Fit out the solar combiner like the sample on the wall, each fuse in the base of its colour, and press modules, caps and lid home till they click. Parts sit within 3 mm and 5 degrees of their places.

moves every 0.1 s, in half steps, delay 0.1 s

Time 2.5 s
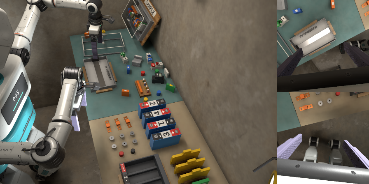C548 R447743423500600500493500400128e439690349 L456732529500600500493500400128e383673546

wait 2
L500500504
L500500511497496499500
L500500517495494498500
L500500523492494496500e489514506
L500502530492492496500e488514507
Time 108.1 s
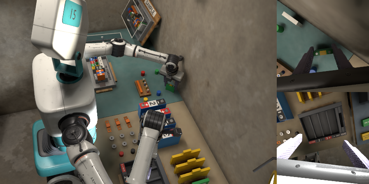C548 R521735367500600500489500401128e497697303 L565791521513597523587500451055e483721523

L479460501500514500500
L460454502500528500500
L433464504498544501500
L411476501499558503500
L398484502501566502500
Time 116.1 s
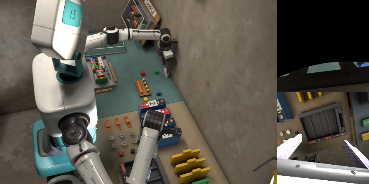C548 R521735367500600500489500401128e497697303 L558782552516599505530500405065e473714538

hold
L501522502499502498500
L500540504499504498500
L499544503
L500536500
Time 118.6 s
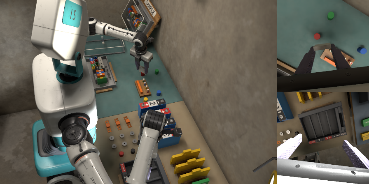C548 R521735367500600500489500401128e498698303 L514777539510598516588499453049e439713558

L391486466497444503500
L393486465497444503500
L393486465499444503500
L392486463499444503500
L398486466498446501500
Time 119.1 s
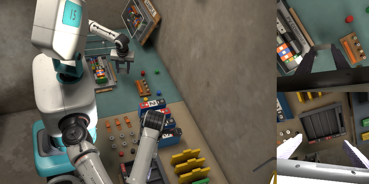C548 R521735367500600500489500401128e498697303 L485773529500598518600499503049e423710561

L407488468499452503500
L431490476499464503500
L458494486499478503500
L481498494499490503500
hold
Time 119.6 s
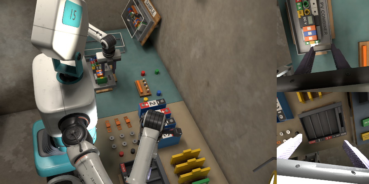C548 R521735367500600500489500401128e498697303 L469771524494598517595500532049e415708561

hold
hold
B499500500
B491500498
B479500495
B472500493
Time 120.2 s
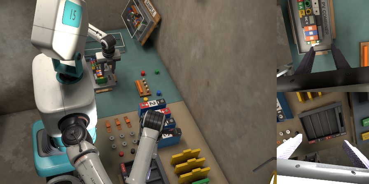C548 R519735366500600500489500401128e493697301 L467771523494598516595501531049e412708559

B476500494
B488500497
hold
hold
hold
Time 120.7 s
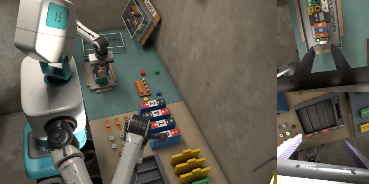C548 R510735362500600500487500401128e485698298 L461771520495598517595500530049e407708558

hold
hold
L500502500
L500518500
L500536500
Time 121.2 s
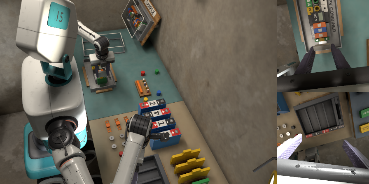C548 R510735362500600500487500401128e486697298 L461773520495598517595500530049e407709558

L500556500
L500568500
L500554500
L500532500
L500514500
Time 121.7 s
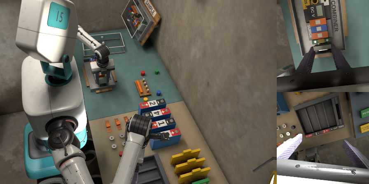C548 R510734362500600500487500401128e485697298 L461787520495598517595500530049e407712557

hold
hold
L498502505497500499500
L495504508496498500500
L496510506
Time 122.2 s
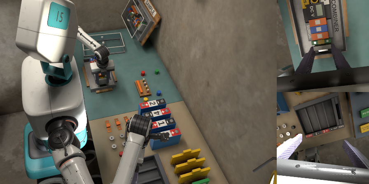C548 R510735362500600500487500401128e485697298 L460788521495599515595500530049e405712557

L499514503
L498518501
L498522501
L498526501
L499528503
